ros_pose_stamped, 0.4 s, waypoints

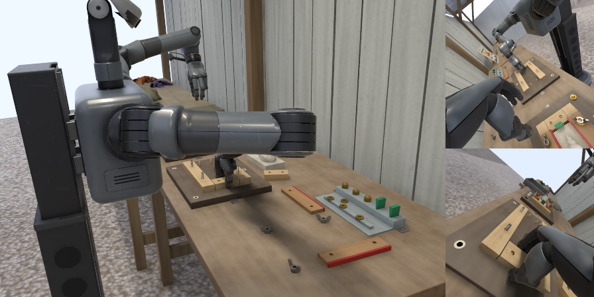R 364 102 39, -1 0 -100, -3 100 0, 34, tips 17 20 123, 26 71 125, 6 71 125, -14 43 56. L 415 540 242, 0 0 -100, -1 100 0, 54, tips 16 -11 124, 27 -82 125, 6 -82 125, -13 -40 66. Base. Camera -14 -981 542, 31 89 -32, 94 -35 -6
right_pose: {position: {x: 0.3644, y: 0.1018, z: 0.0393}, orientation: {x: 0.013, y: -1.000, z: 0.000, w: 0.006}}
right_gripper: {position: 0.0338}
right_thumb: {thumb_x: 0.0174, thumb_y: 0.0204, thumb_z: 0.1234}
right_index: {index_x: 0.0257, index_y: 0.0708, index_z: 0.1251}
right_middle: {middle_x: 0.0056, middle_y: 0.0707, middle_z: 0.1245}
right_ring: {ring_x: -0.0136, ring_y: 0.0432, ring_z: 0.0561}
left_pose: {position: {x: 0.4153, y: 0.5397, z: 0.2421}, orientation: {x: 0.003, y: -1.000, z: 0.000, w: 0.000}}
left_gripper: {position: 0.0539}
left_thumb: {thumb_x: 0.0163, thumb_y: -0.0113, thumb_z: 0.1238}
left_index: {index_x: 0.0267, index_y: -0.0818, index_z: 0.1248}
left_middle: {middle_x: 0.0056, middle_y: -0.0817, middle_z: 0.1247}
left_ring: {ring_x: -0.0131, ring_y: -0.0401, ring_z: 0.0663}
base: {forward: 0.0000, left: 0.0000, turn_left: 0.000}

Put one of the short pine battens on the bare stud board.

right_pose: {position: {x: 0.3645, y: 0.1019, z: 0.0404}, orientation: {x: 0.013, y: -1.000, z: 0.000, w: 0.007}}
right_gripper: {position: 0.0385}
right_thumb: {thumb_x: 0.0175, thumb_y: 0.0179, thumb_z: 0.1238}
right_index: {index_x: 0.0257, index_y: 0.0724, index_z: 0.1251}
right_middle: {middle_x: 0.0056, middle_y: 0.0723, middle_z: 0.1247}
right_ring: {ring_x: -0.0135, ring_y: 0.0432, ring_z: 0.0560}
left_pose: {position: {x: 0.4156, y: 0.5398, z: 0.2419}, orientation: {x: 0.003, y: -1.000, z: 0.000, w: 0.000}}
left_gripper: {position: 0.0538}
left_thumb: {thumb_x: 0.0163, thumb_y: -0.0114, thumb_z: 0.1238}
left_index: {index_x: 0.0269, index_y: -0.0814, index_z: 0.1249}
left_middle: {middle_x: 0.0056, middle_y: -0.0818, middle_z: 0.1247}
left_ring: {ring_x: -0.0132, ring_y: -0.0402, ring_z: 0.0662}
